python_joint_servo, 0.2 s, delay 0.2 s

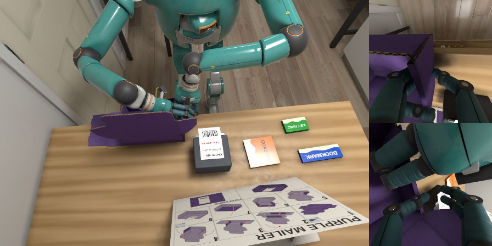R joints 78 55 -36 96 99 -67 -37, 563 -59 90, 10 73 -67, 7 67 74, 21, tips 0 -10 139, 12 28 147, -12 28 147. L joints 112 36 -79 100 69 -72 -1, 520 -75 31, 32 -22 -92, 9 98 -20, 6, tips 0 12 145, 12 -13 146, -12 -11 146. Torso joints 379. Base. Camera 921 -18 789, -45 -6 -89, 1 100 -8
right.servo_j([1.356, 0.968, -0.626, 1.674, 1.727, -1.167, -0.651])
right.gripper.move(0.021)
right.move_thumb(0.000, -0.010, 0.139)
right.move_index(0.012, 0.028, 0.147)
right.move_middle(-0.012, 0.028, 0.147)
left.servo_j([1.956, 0.628, -1.386, 1.748, 1.207, -1.253, -0.015])
left.gripper.move(0.006)
left.move_thumb(0.000, 0.012, 0.145)
left.move_index(0.012, -0.013, 0.146)
left.move_middle(-0.012, -0.011, 0.146)
torso.move(0.379)
base.move(0.000, 0.000, 0.000)

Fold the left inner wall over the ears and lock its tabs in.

right.servo_j([1.334, 0.952, -0.635, 1.650, 1.724, -1.158, -0.681])
right.gripper.move(0.069)
right.move_thumb(0.000, -0.060, 0.145)
left.servo_j([1.959, 0.628, -1.383, 1.742, 1.213, -1.253, -0.022])
left.gripper.move(0.000)
left.move_thumb(0.000, 0.005, 0.143)
left.move_index(0.012, -0.009, 0.145)
left.move_middle(-0.012, -0.004, 0.143)
torso.move(0.378)
